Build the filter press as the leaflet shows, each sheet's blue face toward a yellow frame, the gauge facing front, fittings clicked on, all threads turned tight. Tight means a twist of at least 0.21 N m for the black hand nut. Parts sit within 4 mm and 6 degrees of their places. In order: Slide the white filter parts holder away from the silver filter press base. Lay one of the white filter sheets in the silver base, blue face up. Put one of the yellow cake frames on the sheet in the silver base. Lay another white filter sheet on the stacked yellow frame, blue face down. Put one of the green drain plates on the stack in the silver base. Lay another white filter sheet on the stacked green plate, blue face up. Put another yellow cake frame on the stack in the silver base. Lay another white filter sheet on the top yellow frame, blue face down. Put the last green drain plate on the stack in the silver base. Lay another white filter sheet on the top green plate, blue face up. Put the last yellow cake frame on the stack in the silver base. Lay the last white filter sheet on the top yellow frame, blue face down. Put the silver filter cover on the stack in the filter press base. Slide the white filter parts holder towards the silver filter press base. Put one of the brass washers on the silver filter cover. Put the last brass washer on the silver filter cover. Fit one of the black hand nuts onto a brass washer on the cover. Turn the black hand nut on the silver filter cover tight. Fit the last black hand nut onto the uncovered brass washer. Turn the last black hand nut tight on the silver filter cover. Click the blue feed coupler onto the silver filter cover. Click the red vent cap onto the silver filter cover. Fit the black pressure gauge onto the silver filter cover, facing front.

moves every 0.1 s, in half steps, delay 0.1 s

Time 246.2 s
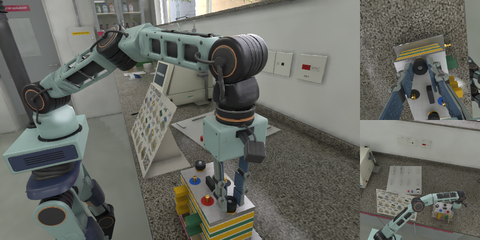C524 R522579326501600499401501486029e462508392

R499504504502616502500
R499504504501614504500
R499504504501612504500
R499504504502614502500e509516505
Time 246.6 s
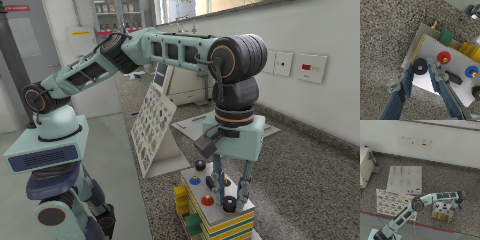C524 R521579326501600499419501558029e462509392

R499504504502614502500
R499504504501612504500
R499506504502614502500
R499506504502612502500
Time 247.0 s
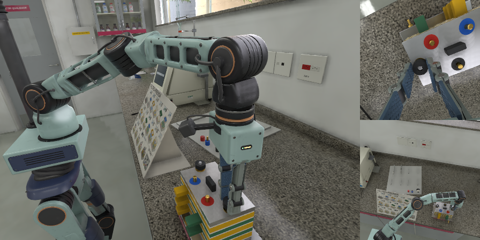C524 R521579326500600499492501600029e464511394

R499506504502604502500e506516501
R500506502502564502500
R500506502502522502500
hold
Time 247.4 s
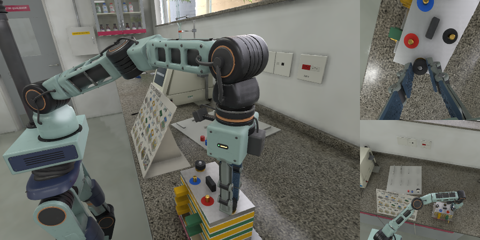C524 R522579327500600500559500581029e465513394

R500506502500500500500
hold
hold
R500506502502498502510
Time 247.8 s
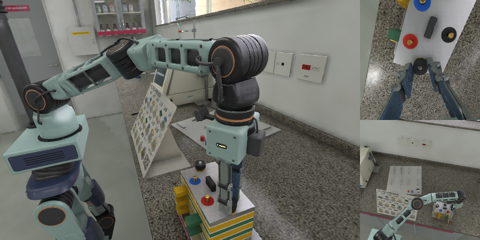C524 R522579327501600500560500580029e465513394

hold
R500504500500500500500
hold
R500498500500492500500
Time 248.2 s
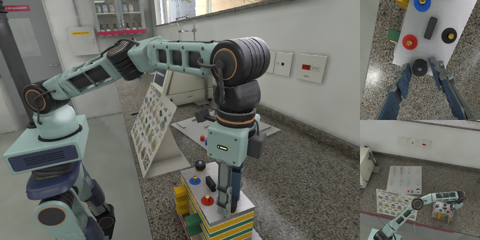C524 R522580327500600500560500580039e465514394

R500500500500450500500
R500500500500408498500
R500500500502390498500
R500500498502388498500e495496493
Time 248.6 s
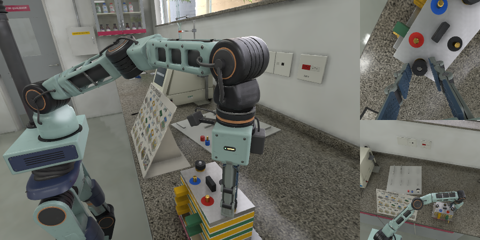C524 R521579327500600500518500598039e464512393

R500500498500386498500
R500500502500386498500
R500498502500388500500
R500498500500388500500e497496495
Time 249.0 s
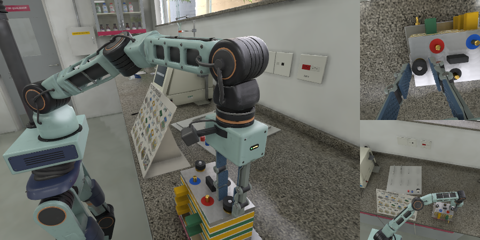C524 R521580327500600500437500577039e463510392

R502500500500386498500
R500500500502388498500
R500498498502384498500
R500500498500386498500
